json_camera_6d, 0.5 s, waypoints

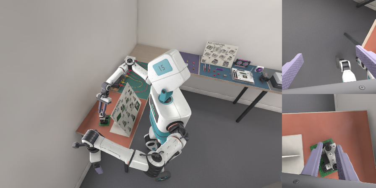R -352 166 1304, -25 89 38, -87 -38 32, 31. L -235 376 846, -4 69 73, -21 -71 67, 128. Base. Camera 2029, 4 -69 -73
{"right": {"position": [-0.352, 0.166, 1.304], "rotation": [-0.426, 0.253, -0.868, -0.869, -0.381, 0.316], "gripper": 0.031}, "left": {"position": [-0.235, 0.376, 0.846], "rotation": [-0.976, 0.131, -0.174, -0.214, -0.715, 0.666], "gripper": 0.128}, "base": [0.000, 0.000, 0.000]}

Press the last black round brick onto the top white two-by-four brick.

{"right": {"position": [-0.349, 0.104, 1.239], "rotation": [-0.427, 0.251, -0.869, -0.869, -0.381, 0.316], "gripper": 0.071}, "left": {"position": [-0.235, 0.376, 0.846], "rotation": [-0.976, 0.131, -0.173, -0.214, -0.714, 0.666], "gripper": 0.128}, "base": [0.000, 0.000, 0.000]}
